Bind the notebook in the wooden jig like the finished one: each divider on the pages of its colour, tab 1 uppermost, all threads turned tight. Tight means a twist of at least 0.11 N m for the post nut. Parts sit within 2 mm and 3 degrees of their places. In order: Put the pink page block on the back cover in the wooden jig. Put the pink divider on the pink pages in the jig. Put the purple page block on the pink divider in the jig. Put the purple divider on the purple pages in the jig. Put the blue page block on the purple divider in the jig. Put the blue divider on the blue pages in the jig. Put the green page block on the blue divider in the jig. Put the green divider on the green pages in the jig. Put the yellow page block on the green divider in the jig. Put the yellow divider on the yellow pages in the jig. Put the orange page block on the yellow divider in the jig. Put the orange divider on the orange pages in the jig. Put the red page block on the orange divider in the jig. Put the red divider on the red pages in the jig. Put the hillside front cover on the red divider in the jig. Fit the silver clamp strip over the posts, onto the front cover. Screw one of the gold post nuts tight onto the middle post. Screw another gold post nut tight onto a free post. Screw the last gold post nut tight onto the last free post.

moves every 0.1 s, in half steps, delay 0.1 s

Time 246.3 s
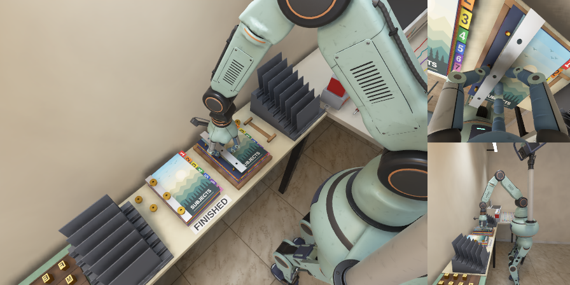C554 R501679369500600500573500569028t500474647i518511646m483510646e539540348

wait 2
R495502495500498500500
R490506491500496500500
R487508488
R487510488500498500500
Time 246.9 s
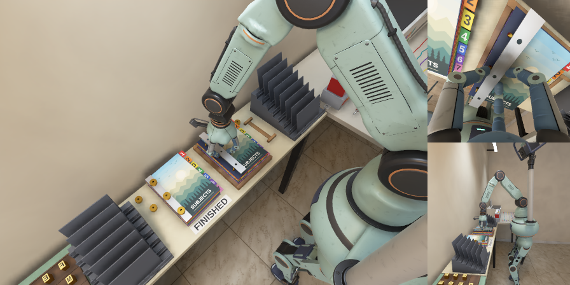C554 R500679368500600500572500570028t500474647i518511646m483510646e538541348

R491514494500498500500
R498514499
R500510500
R500506500
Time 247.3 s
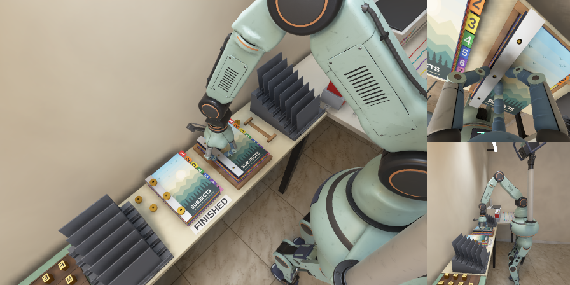C554 R498682366500600500571500571028t500474647i518511646m483510646e536543348

hold
hold
R500500500
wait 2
Rt500502499i500499500m501499500
Rt500501500i499500500m501500500
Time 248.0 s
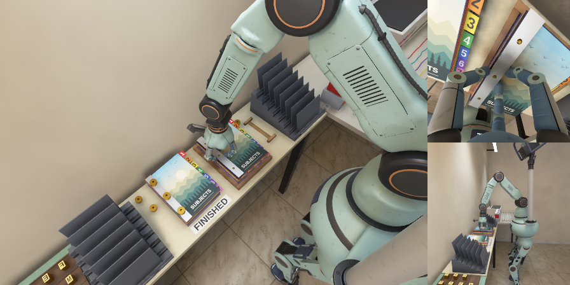C554 R498683366500600500571500571028t500474647i518511646m483510646e535543348

Rt500498500i502501500m498501500
Rt500496500i504502500m496502500
Rt500494500i508504500m490504500
Rt500497499i506503500m492504500
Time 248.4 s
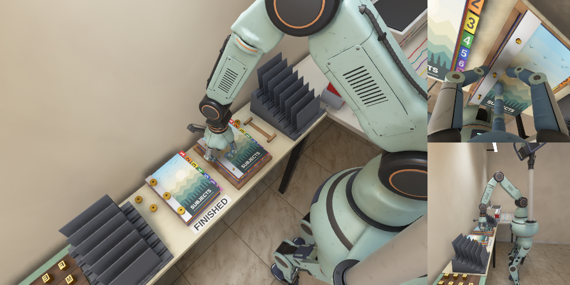C554 R498683366500600500571500571033t500472647i519512646m482511647e535543348

Rt500500499
Ri502500500m498501500
Rt500501500
hold
R500492500
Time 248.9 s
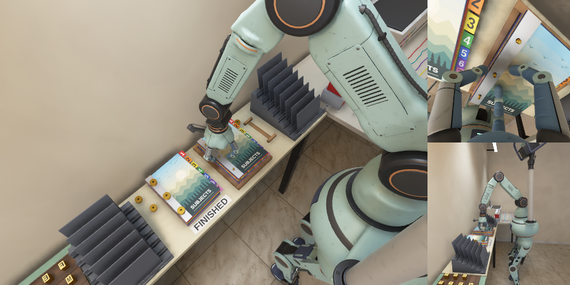C554 R498683366500600500571500571044t500469647i526515646m474515647e536543348

R500478500
R500472500
R500474500
R500482500
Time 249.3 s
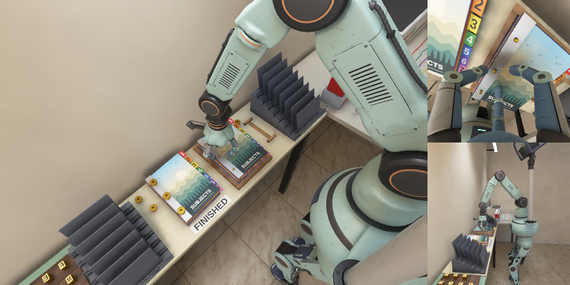C554 R498678366500600500571500571044t500470647i526515646m474515647e538541347

R500492500
hold
hold
R495494497500492500500t500505500i496498500m504497500
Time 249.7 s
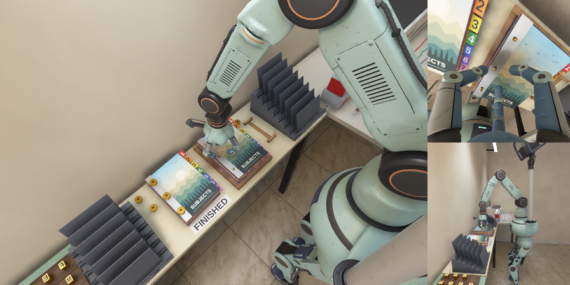C554 R498677366500600500571500571044t500470647i526515646m474515647e539540346

R489488495500484500500
R479484492500472500500t500505500i496498500m505497500
R470484490500462500500t500505500i496498500m504498500
R462484486500452500500t500502499i497498499m503498499
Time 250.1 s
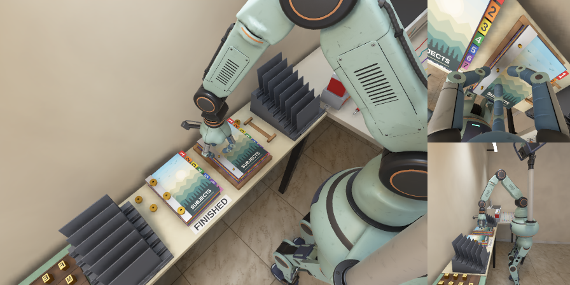C554 R495674365500600500558500581034t500475647i522513646m479512647e539539345

R457486484500444500500t500503499i496498499m504498499
R453492483500440500500i499499500m502499500
R453496481500438500500t500502500i498499500m503499499
R453498481500438500500t500502500m502499499
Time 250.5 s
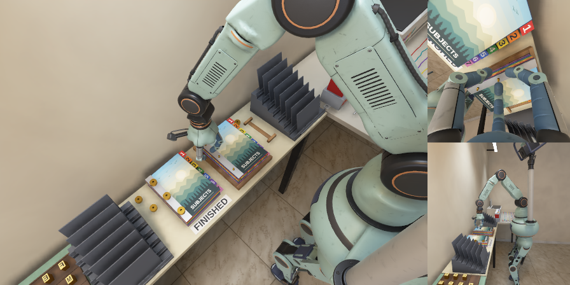C554 R485672361500600500520500598027t500479646i519511646m482510646e536540342

R455498482500440500500t500499501i500500501m499501501
R457500482500440500500m498501501
R455500482500438500500
R456502480498438499500
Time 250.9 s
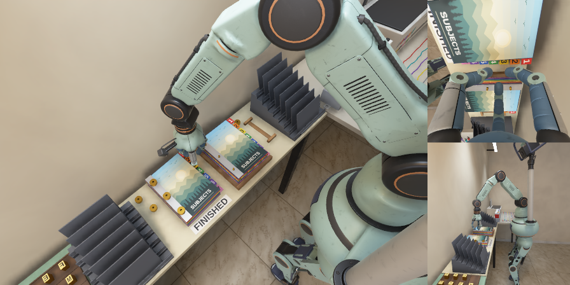C554 R476671357501600500473500596027t500478647i519511647m482511646e531543340

R456502480500438500500
R458502479500440500500
R456502478499440502500
R457504476499438502500
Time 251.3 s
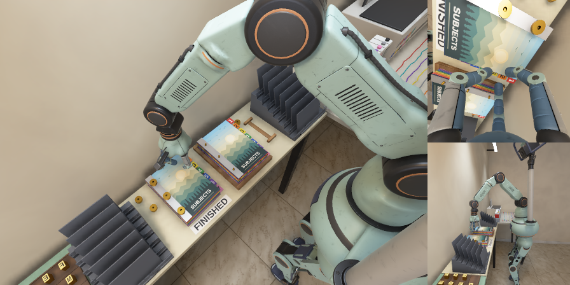C554 R466672353501600500433501574028t500478647i519511647m481511647e527548338

R458502479500438500500
R461504477500438500500
R459504477500440500500
R461504475500440500500
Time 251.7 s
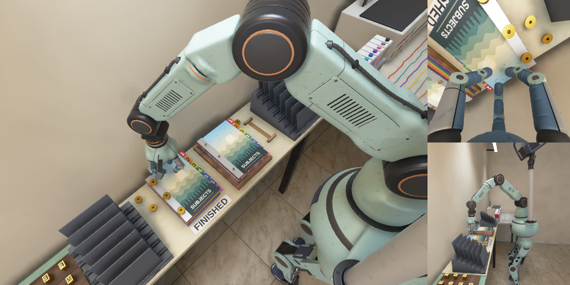C554 R457673348501600500407501536028t500478647i519511647m481511647e522552335

R462504473501438502500
R463504474501440502500
R462504473500440500500
R462506473500440500500
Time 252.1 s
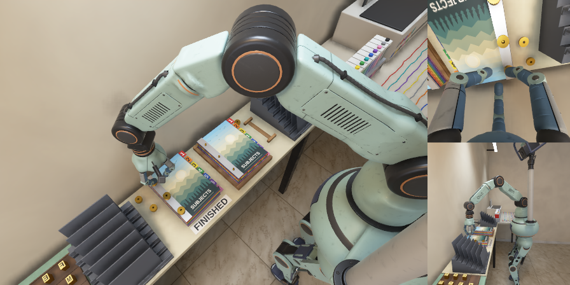C554 R450673343500600501400500496028t500478647i519511647m481511647e518557332

R462508473500440500500
R460510473500438500500
R459514475500438500500
R458518479500440500500
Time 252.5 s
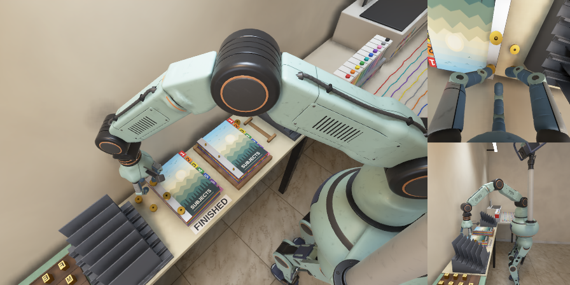C554 R440675336501600500415501447028t500478647i519511647m481511647e513564328

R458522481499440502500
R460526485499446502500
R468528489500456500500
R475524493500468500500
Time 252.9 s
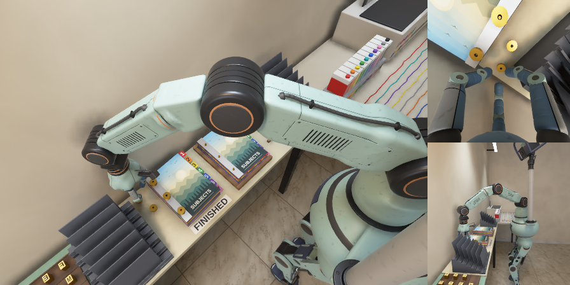C554 R431680332501600500444500417028t500478647i519511647m481511647e508574326

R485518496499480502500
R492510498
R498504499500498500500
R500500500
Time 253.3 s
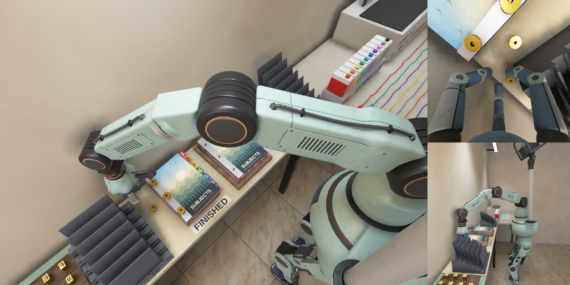C554 R428684331500600500456500410028t500478647i519511647m481511647e505581325

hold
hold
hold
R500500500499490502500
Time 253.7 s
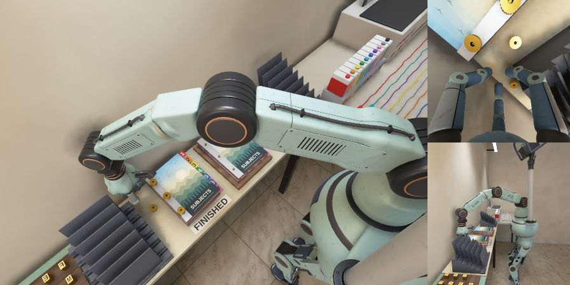C554 R428684331501600500456500410028t500478647i519511647m481511647e505581325

R501502498499476502500
R502504494499464502500
R502506492499456502500
R500506494499450502500
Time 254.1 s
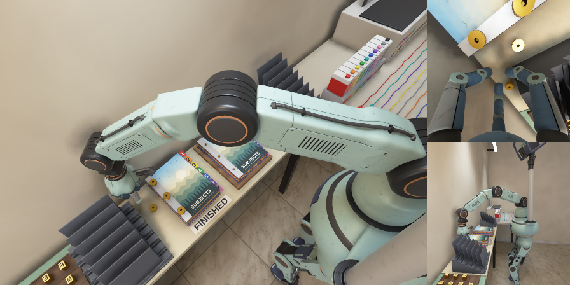C554 R429684330499600499475499403028t500478647i519511647m481511647e506580325

R500506494499450504500
R502504494499460502500
R501502496499472502500
hold
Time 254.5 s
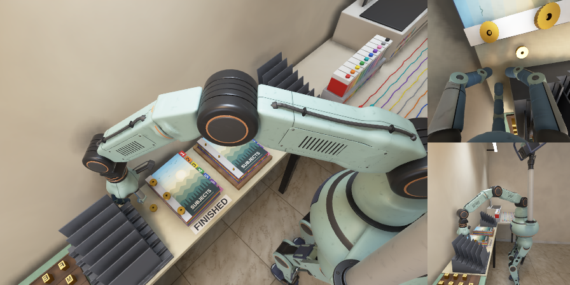C554 R429685329498600498508498400028t500478647i519511647m481511647e506580325

R500500500500496500500
hold
hold
Rt500501500i499499500m499501499
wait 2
Rt500501500i499499500m499501500
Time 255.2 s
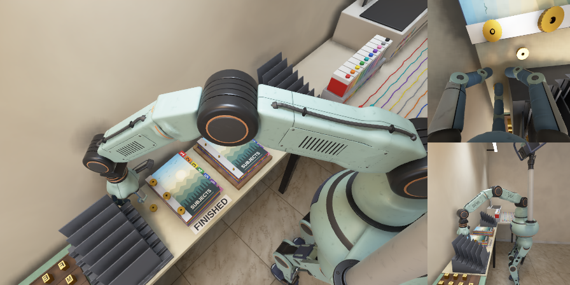C554 R429685329498600498512498401027t500479647i518510647m481512646e506580325

Rt500501500m498501500
Rt500501500i499500500
Rt500501500i499500500m498501500
Rt500501500m498501500
Rt500501500i499499500m498501500
Rt500501500m498501500
Rt500501500i499499500m498501500
Rt500501500m498501500
Rt500501500i499500500m497501500
Rt500501500i499500500
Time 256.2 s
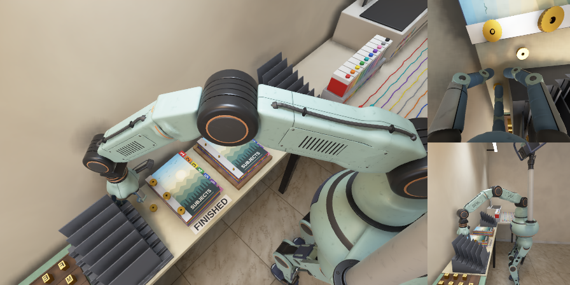C554 R429685329498600498512498401027t500482647i516509647m476514646e506580325

Rt500501500m497501501
Rt500501500i499499500m497502501
Rt500501500
Rt500501500i499499500
Rt500502500m498501500
Ri499500500
hold
Rt500502500i499499500m498501500
R498502499t500505500i495497500m494504500
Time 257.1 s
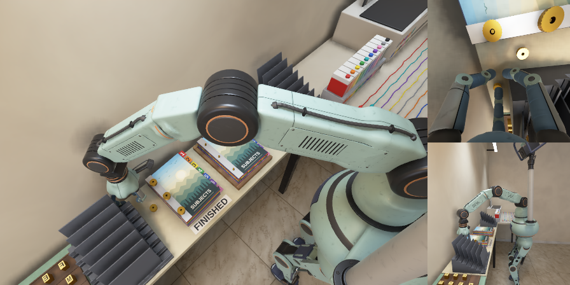C554 R429685329498600498512498401027t500485646i514508647m470517647e506580325

R496506499502500501500
R492510498
R490510499504500501500
R490510499504500501500
